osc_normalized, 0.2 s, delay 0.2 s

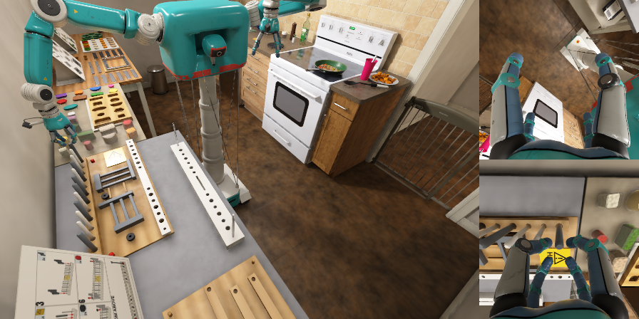R 136 -728 161, 0 -1 -100, -70 71 0, 33, tips 0 -23 123, 23 0 123, 0 23 123, -23 0 123. L 330 151 445, 0 0 -100, 0 -100 0, 126, tips 0 73 123, 73 0 123, 0 -73 123, -73 0 123. Base. Camera 1138 -526 764, -60 41 -69, 54 84 3

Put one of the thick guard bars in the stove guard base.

[0.000, -0.004, -0.071, 0.000, 0.000, 0.000, 0.77, 0.000, 0.020, 0.012, -0.006, 0.000, 0.015, 0.000, -0.006, 0.015, 0.006, 0.000, 0.015, 0.000, 0.000, 0.000, 0.000, 0.000, 0.000, -1.00, 0.000, 0.000, 0.000, 0.000, 0.000, 0.000, 0.000, 0.000, 0.000, 0.000, 0.000, 0.000, 0.000, 0.000, 0.000]
